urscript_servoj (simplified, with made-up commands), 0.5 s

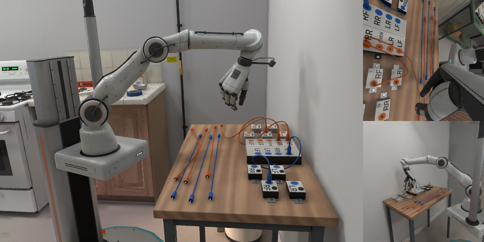R joints -38 43 52 -40 132 94, 529 436 1008, -16 51 -85, -38 -82 -42, 7, tips 21 46 176, 22 87 178, 9 62 106, -14 57 94, -31 55 85. Torso joints 468. Base. Camera 1008 -889 1347, -49 83 -28, 87 50 -6
servoj([-0.6619, 0.7523, 0.9022, -0.6955, 2.3066, 1.6399])
rq_move(242)
set_thumb([0.021, 0.046, 0.176])
set_index([0.022, 0.087, 0.178])
set_middle([0.009, 0.062, 0.106])
set_ring([-0.014, 0.057, 0.094])
set_little([-0.031, 0.055, 0.085])
set_torso([0.468])
set_base([0.000, 0.000, 0.0000])

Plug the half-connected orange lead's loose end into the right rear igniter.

servoj([-0.6611, 0.8015, 0.9193, -0.4630, 2.4214, 1.8313])
set_middle([0.009, 0.062, 0.105])
set_ring([-0.014, 0.058, 0.093])
set_little([-0.030, 0.055, 0.085])
